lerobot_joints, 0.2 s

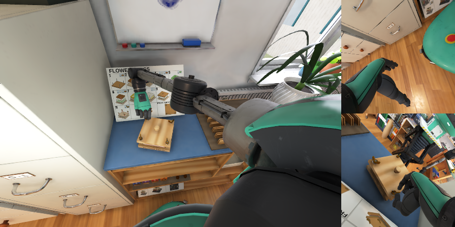R joints 76 11 -72 24 87 -110 -153, 534 -195 885, 5 2 -100, -97 24 -5, 3, tips 18 34 106, 18 61 108, 6 43 74, -10 40 66, -21 39 60. L joints -15 39 -53 57 -43 -21 99, 50 374 457, -34 19 -92, -94 -2 34, 96, tips 15 12 123, 21 -106 124, 4 -106 125, -13 -107 122, -28 -104 102. Torso joints 311. Base. Head -33 43. Camera 96 -45 1368, 58 -40 -72, -54 -84 3
{"right_j1.pos": 75.9, "right_j2.pos": 11.1, "right_j3.pos": -72.4, "right_j4.pos": 24.1, "right_j5.pos": 86.9, "right_j6.pos": -110.0, "right_j7.pos": -153.4, "right_grip.pos": 3, "right_thumb_x.pos": 17.7, "right_thumb_y.pos": 33.8, "right_thumb_z.pos": 106.0, "right_index_x.pos": 18.3, "right_index_y.pos": 60.8, "right_index_z.pos": 108.0, "right_middle_x.pos": 6.4, "right_middle_y.pos": 43.2, "right_middle_z.pos": 74.3, "right_ring_x.pos": -9.8, "right_ring_y.pos": 40.3, "right_ring_z.pos": 66.4, "right_little_x.pos": -21.2, "right_little_y.pos": 39.0, "right_little_z.pos": 59.7, "left_j1.pos": -15.4, "left_j2.pos": 39.0, "left_j3.pos": -53.5, "left_j4.pos": 57.5, "left_j5.pos": -43.4, "left_j6.pos": -20.9, "left_j7.pos": 99.3, "left_grip.pos": 100, "left_thumb_x.pos": 15.0, "left_thumb_y.pos": 12.0, "left_thumb_z.pos": 123.1, "left_index_x.pos": 21.1, "left_index_y.pos": -105.7, "left_index_z.pos": 124.2, "left_middle_x.pos": 4.0, "left_middle_y.pos": -106.2, "left_middle_z.pos": 125.3, "left_ring_x.pos": -12.6, "left_ring_y.pos": -106.9, "left_ring_z.pos": 121.5, "left_little_x.pos": -28.2, "left_little_y.pos": -104.4, "left_little_z.pos": 102.2, "t1.pos": 310.7, "forward.pos": 0.0, "left.pos": 0.0, "turn_left.pos": 0.0, "pan.pos": -32.7, "tilt.pos": 42.7}

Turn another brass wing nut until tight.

{"right_j1.pos": 75.4, "right_j2.pos": 9.2, "right_j3.pos": -72.7, "right_j4.pos": 20.3, "right_j5.pos": 86.2, "right_j6.pos": -108.7, "right_j7.pos": -155.6, "right_grip.pos": 3, "right_thumb_x.pos": 17.7, "right_thumb_y.pos": 33.7, "right_thumb_z.pos": 106.1, "right_index_x.pos": 18.0, "right_index_y.pos": 60.4, "right_index_z.pos": 107.4, "right_middle_x.pos": 6.4, "right_middle_y.pos": 43.2, "right_middle_z.pos": 74.8, "right_ring_x.pos": -9.8, "right_ring_y.pos": 40.3, "right_ring_z.pos": 66.5, "right_little_x.pos": -20.9, "right_little_y.pos": 39.1, "right_little_z.pos": 60.2, "left_j1.pos": -15.4, "left_j2.pos": 39.0, "left_j3.pos": -53.5, "left_j4.pos": 57.5, "left_j5.pos": -43.4, "left_j6.pos": -20.9, "left_j7.pos": 99.3, "left_grip.pos": 100, "left_thumb_x.pos": 15.0, "left_thumb_y.pos": 12.0, "left_thumb_z.pos": 123.1, "left_index_x.pos": 21.1, "left_index_y.pos": -105.6, "left_index_z.pos": 124.2, "left_middle_x.pos": 4.0, "left_middle_y.pos": -106.2, "left_middle_z.pos": 125.3, "left_ring_x.pos": -12.6, "left_ring_y.pos": -106.9, "left_ring_z.pos": 121.5, "left_little_x.pos": -28.2, "left_little_y.pos": -104.4, "left_little_z.pos": 102.2, "t1.pos": 310.7, "forward.pos": 0.0, "left.pos": -0.1, "turn_left.pos": 0.0, "pan.pos": -32.7, "tilt.pos": 42.7}
